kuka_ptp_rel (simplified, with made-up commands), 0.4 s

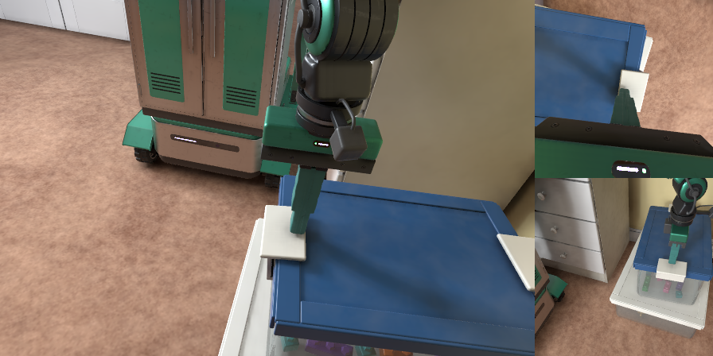R joints -28 77 7 73 8 29 20, 841 301 415, 0 0 -100, 10 -100 0, 0. Camera 1190 278 773, -77 -7 -64, -17 98 11

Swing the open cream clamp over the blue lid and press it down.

PTP_REL {A1 -0.31, A2 1.09, A3 0.03, A4 -1.25, A5 0.08, A6 0.17, A7 0.12}
